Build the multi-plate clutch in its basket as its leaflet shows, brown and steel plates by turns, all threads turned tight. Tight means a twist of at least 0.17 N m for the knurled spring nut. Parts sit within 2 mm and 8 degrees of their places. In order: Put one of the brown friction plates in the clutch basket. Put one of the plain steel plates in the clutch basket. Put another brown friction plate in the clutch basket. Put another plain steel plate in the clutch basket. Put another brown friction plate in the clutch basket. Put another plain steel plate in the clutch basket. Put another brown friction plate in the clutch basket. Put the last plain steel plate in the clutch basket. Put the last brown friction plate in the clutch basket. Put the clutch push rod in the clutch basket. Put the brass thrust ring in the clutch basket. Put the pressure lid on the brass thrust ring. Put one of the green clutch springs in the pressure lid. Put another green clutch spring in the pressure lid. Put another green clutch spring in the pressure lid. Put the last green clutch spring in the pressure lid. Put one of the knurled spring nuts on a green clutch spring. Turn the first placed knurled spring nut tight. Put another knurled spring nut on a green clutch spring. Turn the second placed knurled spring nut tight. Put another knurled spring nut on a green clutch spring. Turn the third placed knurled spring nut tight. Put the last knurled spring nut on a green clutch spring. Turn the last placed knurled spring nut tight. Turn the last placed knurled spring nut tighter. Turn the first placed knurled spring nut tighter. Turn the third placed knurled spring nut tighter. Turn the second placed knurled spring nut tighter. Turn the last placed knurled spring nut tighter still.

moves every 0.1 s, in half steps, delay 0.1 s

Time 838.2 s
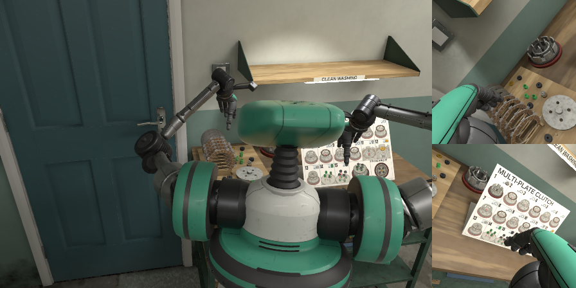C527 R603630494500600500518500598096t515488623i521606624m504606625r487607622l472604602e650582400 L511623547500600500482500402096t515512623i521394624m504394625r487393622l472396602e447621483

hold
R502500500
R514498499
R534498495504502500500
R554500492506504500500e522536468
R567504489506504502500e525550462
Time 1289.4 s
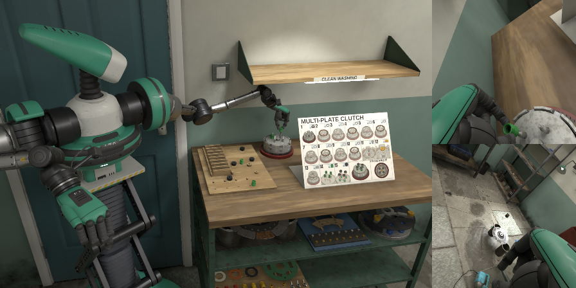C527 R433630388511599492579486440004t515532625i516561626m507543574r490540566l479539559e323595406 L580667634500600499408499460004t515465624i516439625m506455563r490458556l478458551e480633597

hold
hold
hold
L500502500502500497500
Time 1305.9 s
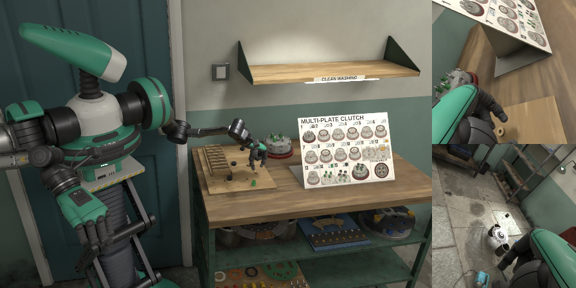C527 R433630388511599492579486440004t515532625i516561626m507543574r490540566l479539559e323594406 L542679555501600501415501447015t515474624i515431625m507456574r490460566l479461559e455656593

L480508451499486502500
L490504478
hold
L500500500
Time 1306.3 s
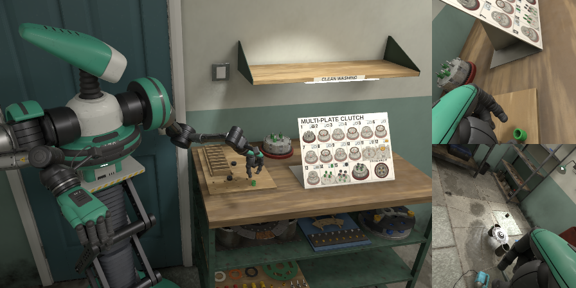C527 R433630388511599492579486440004t515532625i516561626m507543574r490540566l479539559e323594406 L537681544500600501422501438015t515474624i515431625m507456574r490460566l479461559e460658587

hold
L500502500
L501512503
L503526507
L503536507
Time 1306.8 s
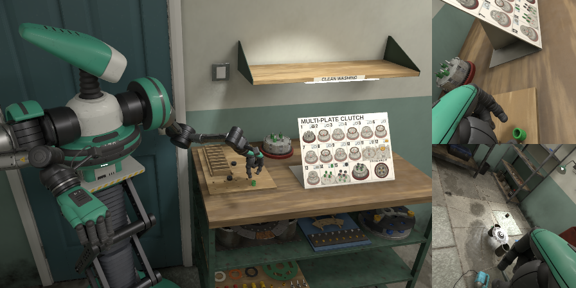C527 R433630388511599492579486440004t515532625i516561626m507543574r490540566l479539559e323594406 L537682544500600500421500438015t515474624i515431625m507456574r490460566l479461559e460659587

L501538505
L499530502
L500520500
hold
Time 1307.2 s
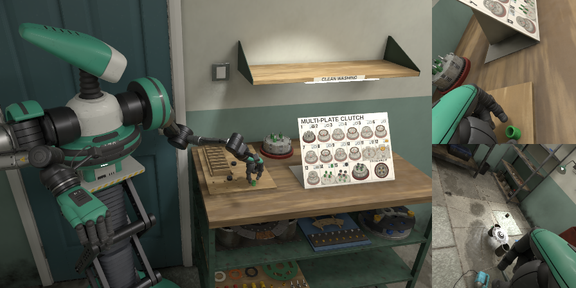C527 R433630388511599492579486440004t515532625i516561626m507543574r490540566l479539559e323594406 L537689545500600500421500438015t515474624i515431625m507456574r490460566l479461559e457660587

hold
L500500500
hold
Lt500497500i500502500
Lt500495500i500504500
Li500504500
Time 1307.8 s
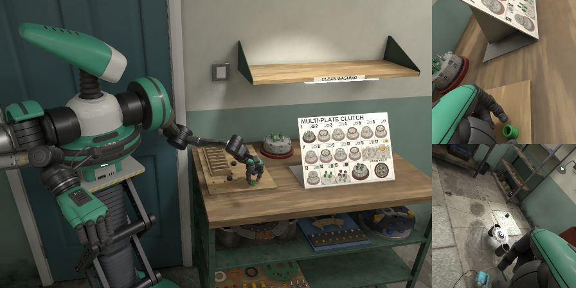C527 R433630388511599492579486440004t515532625i516561626m507543574r490540566l479539559e323594406 L537690545500600500421500438015t515474624i515432625m507456574r490460566l479461559e456660587

Lt500496500i500505500
Lt500496500i500505500
Lt500496500i500505500
Lt500496500i501505500
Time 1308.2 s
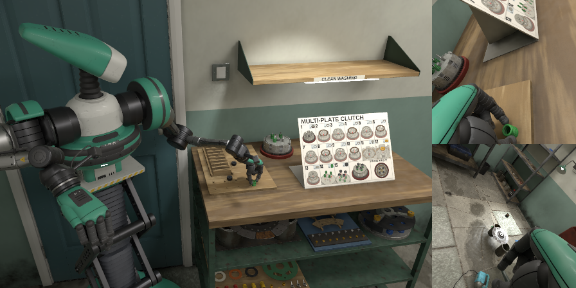C527 R433630388511599492579486440004t515532625i516561626m507543574r490540566l479539559e323594406 L537690545500600500421500438006t515468624i515437625m507457574r490460566l479461559e456660587

Lt500497499i500503499
Lt501492497i501507497m500500498r500500498l500500498
Lt501488496i502511496m500500497r500500497
Lm500500497r500500497l501500497
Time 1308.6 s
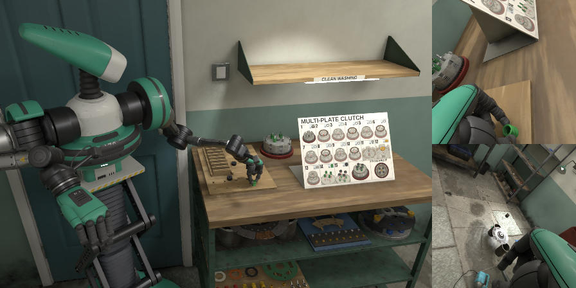C527 R433630388511599492579486440004t515532625i516561626m507543574r490540566l479539559e323594406 L537690545500600500421500438004t515467624i515439625m507456574r490460566l479461559e456660587

Li502511497m500500497r500500497
Lm500500497r500500497l501499498
Lm500500497r500500497l500499498
hold
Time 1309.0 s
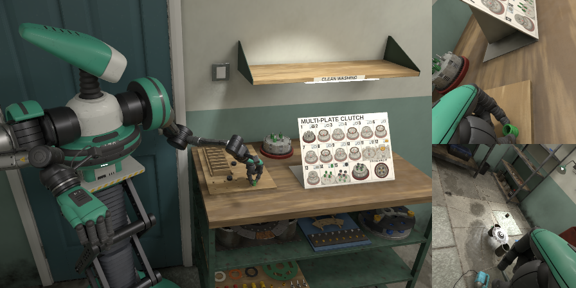C527 R433630388511599492579486440004t515532625i516561626m507543574r490540566l479539559e323594406 L537690545500600500421500438004t515466624i516440625m507456569r490460562l479460556e456660587

L500498500m500500497r500500497l500500498
L500490500
L499478502m500500497r500499497l500499498e507494504
L502462504e513490505
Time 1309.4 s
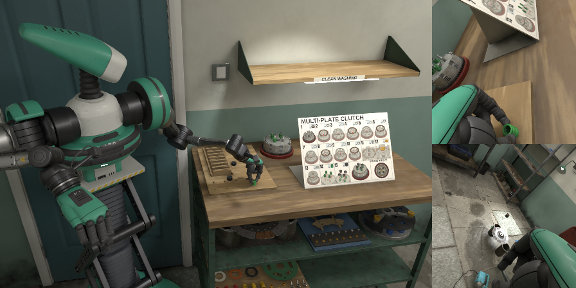C527 R433630388511599492579486440004t515532625i516561626m507543574r490540566l479539559e323594406 L537689545500600500421500438004t515466624i516440625m507456566r490460558l479460553e457660587

L507448511m500499498l500499498e517488506
L521446531507502497500m500499498r499499499
L536452552512506496500
L552462573517508494500
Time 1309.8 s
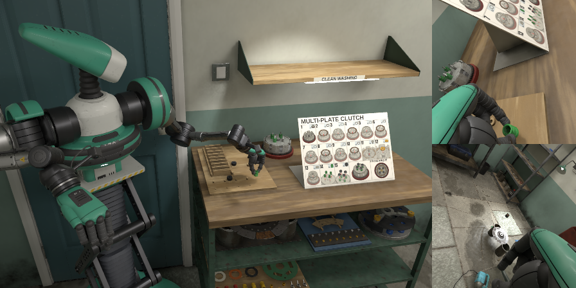C527 R433630388511599492579486440004t515532625i516561626m507543574r490540566l479539559e323594406 L540679549501600503421503439004t515466624i516440625m507455563r490458556l478458551e460657589

L561470588520510493500
L566472596523510493500e508466530
L566472596523510493500e508466530
L564474595523510493500e506470525
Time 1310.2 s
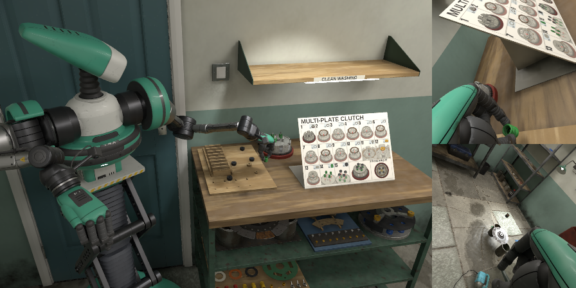C527 R433630388511599492579486440004t515532625i516561626m507543574r490540566l479539559e323594406 L553673568506598517417514446004t515466624i516440625m507455563r490458556l478458551e462651594

L564474595524512491500e504474521
L567474594522512490500e506474517
L565476597519510492500e510474515
L560478602507502497500e515478509
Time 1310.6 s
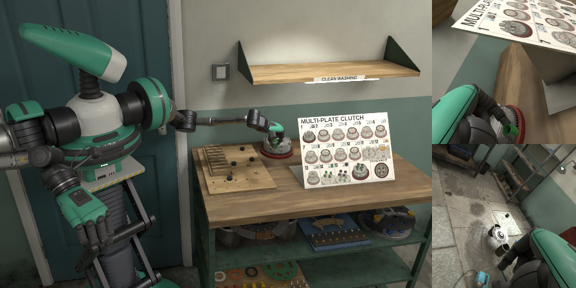C527 R433630388511599492579486440004t515532625i516561626m507543574r490540566l479539559e323594406 L567667588513594531414526456004t515466624i516440625m507455563r490458556l478458551e463645599

L555484607492494502500e525480501
L548488615472486509500t502489496r500499499e539478493
L539494617458478512500e554470488
L531506600456478511500e555466486
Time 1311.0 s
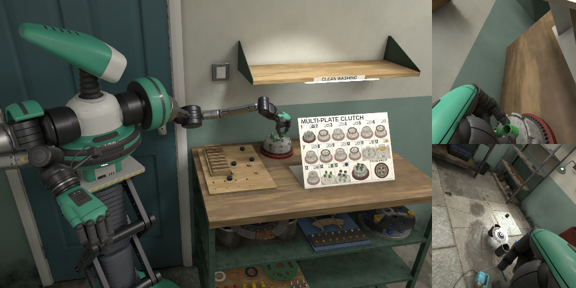C527 R433630388511599492579486440004t515532625i516561626m507543574r490540566l479539559e323594406 L578664611507598521416517449004t516466624i516439625m507455563r490458556l478458551e469640599

L523514574464482509500
L514516543478490505500
L503514518492494502500
L500510504
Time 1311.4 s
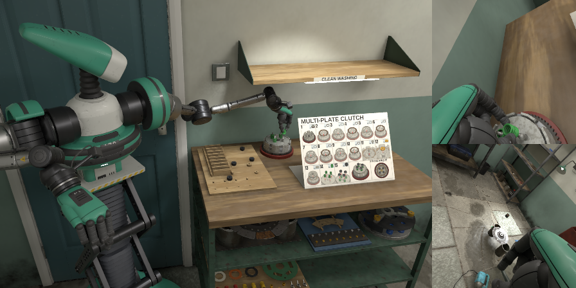C527 R433630388511599492579486440004t515532625i516561626m507543574r490540566l479539559e323594406 L582667624500600499421499438004t516466624i516439625m507455563r490457556l478458551e479634597

hold
hold
hold
L498502499504502498500
L497502498508502495500
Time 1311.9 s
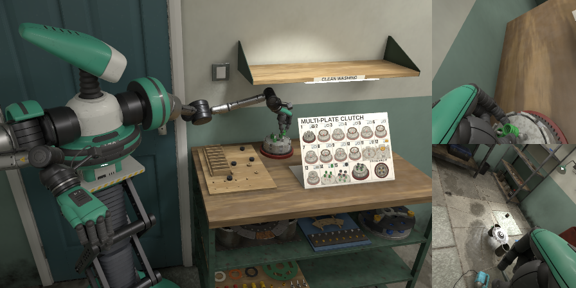C527 R433630388511599492579486440004t515532625i516561626m507543574r490540566l479539559e323594406 L582668624500600500422500437004t516466624i516439625m507455563r490457556l478458551e479634596

L497506498508500495500
L497510498506500494500
L498518499
L500524500
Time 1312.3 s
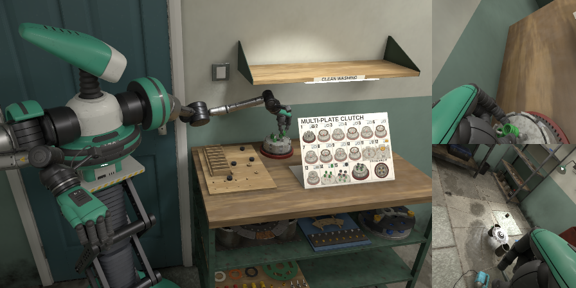C527 R433630388511599492579486440004t515532625i516561626m507543574r490540566l479539559e323594406 L582669623504600504422506438004t516466624i516439625m507455563r490457556l478458551e477636597

L502528501
L500530500
L500526500
L498520499
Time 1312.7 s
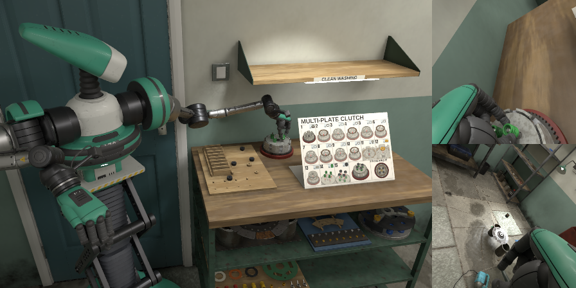C527 R433630388511599492579486440004t515532625i516561626m507543574r490540566l479539559e323594406 L582675624504600505422506438004t516466624i516439625m507455563r490457556l478458551e476638596

hold
L500504500
hold
hold
